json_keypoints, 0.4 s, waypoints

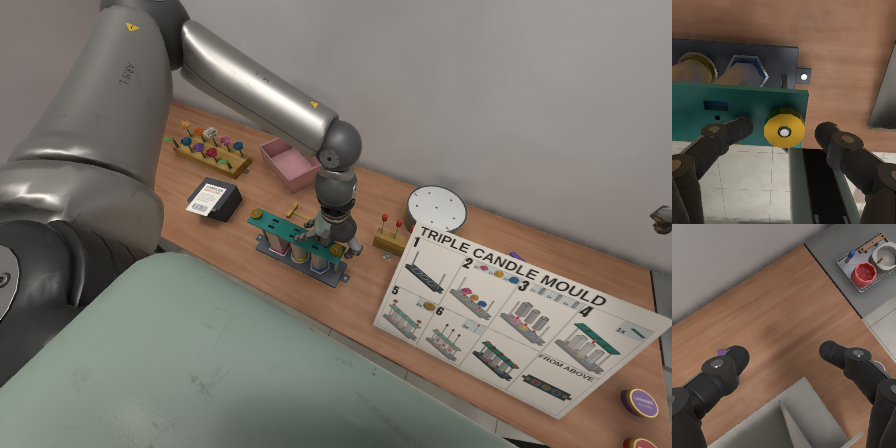R 601 -378 1133, 48 -33 -81, -49 -87 6, 52, tips 0 -36 145, 23 103 129, 0 34 146, -23 103 129. L 399 189 939, -1 0 -100, 1 -100 0, 46, tips 0 33 144, 23 -97 134, 0 -31 146, -23 -98 133. Base. Head 29 56. Camera 117 33 1532, 49 27 -83, 48 -88 0
{"right": {"points": [543.2, -337.8, 1229.7, 619.2, -346.3, 1130.4, 583.4, -409.0, 1134.7], "thumb": [0.0, -35.8, 145.0], "index": [23.0, 102.5, 129.3], "middle": [0.0, 34.3, 146.3], "ring": [-23.0, 102.5, 129.3]}, "left": {"points": [400.1, 189.3, 1058.9, 400.0, 156.2, 939.0, 399.0, 222.0, 938.8], "thumb": [0.0, 32.6, 144.3], "index": [23.0, -97.1, 133.9], "middle": [0.0, -30.9, 146.1], "ring": [-23.0, -98.3, 133.1]}, "base": [0.0, 0.0, 0.000], "head": [0.501, 0.980]}

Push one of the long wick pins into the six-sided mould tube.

{"right": {"points": [543.3, -338.0, 1229.6, 620.1, -346.0, 1130.6, 583.2, -409.3, 1134.3], "thumb": [0.0, -35.7, 145.1], "index": [23.0, 101.7, 129.4], "middle": [0.0, 34.4, 146.2], "ring": [-23.0, 101.7, 129.4]}, "left": {"points": [400.3, 189.7, 1073.8, 400.3, 157.3, 953.9, 399.2, 221.7, 953.8], "thumb": [0.0, 31.9, 145.2], "index": [23.0, -102.9, 128.7], "middle": [0.0, -30.1, 146.9], "ring": [-23.0, -102.0, 130.1]}, "base": [0.3, 0.0, 0.000], "head": [0.500, 0.980]}
